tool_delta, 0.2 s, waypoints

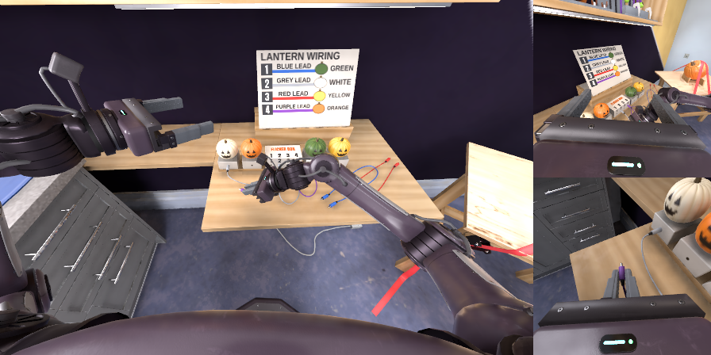R -67 502 370, -73 64 24, 32 0 95, 10. L -152 190 326, 70 19 69, 70 3 -72, 110. Base. Camera 567, 0 76 65, 100 0 0

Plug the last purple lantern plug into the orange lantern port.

R503510500486500511490 L500500500500500500500 B500500500
